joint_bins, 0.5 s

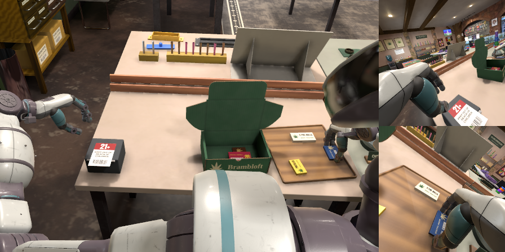R joints 50 41 -30 93 34 -65 24, 786 -326 806, 0 0 -100, 100 5 0, 69, tips 21 11 153, 30 100 155, 6 101 154. L joints 39 53 11 73 99 -76 -42, 692 613 975, 15 -45 -88, -85 39 -34, 32, tips 21 -32 153, 30 -84 155, 6 -84 154. Torso joints 490. Base. Camera -138 244 1686, 76 0 -65, 2 -100 3

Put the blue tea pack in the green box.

135 135 126 144 140 123 116 117 128 128 128 128 128 128 128 128 128 128 128 128 128 128 128 128 68 128 128 128 128 128 128 128 128 128 128 128 128 128
